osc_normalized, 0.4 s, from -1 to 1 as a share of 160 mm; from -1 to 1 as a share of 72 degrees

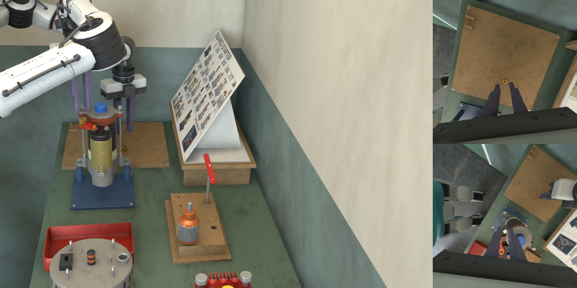R 405 21 248, 0 0 -100, 100 -2 0, 19. L 587 152 77, 0 0 -100, 100 0 0, 26. Base. Camera -68 -1226 846, 52 71 -47, 82 -56 7

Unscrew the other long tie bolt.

[-0.002, 0.000, 0.000, -0.002, -0.001, -0.694, 0.71, 0.000, 0.000, 0.000, 0.000, 0.000, 0.000, 0.59, 0.000, 0.000, 0.000]
